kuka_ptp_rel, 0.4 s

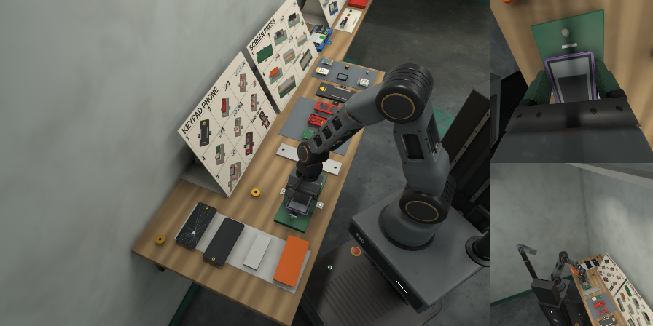R joints 61 22 135 39 31 49, 263 -243 40, 27 19 -94, 57 -82 0, 74. Torso joints 513. Base. Camera 701 209 1035, -29 -54 -79, -86 50 -2

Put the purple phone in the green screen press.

PTP_REL {A1 -1.00, A2 0.40, A3 -0.45, A4 -0.30, A5 -0.44, A6 1.24}
GRIP(63.7)
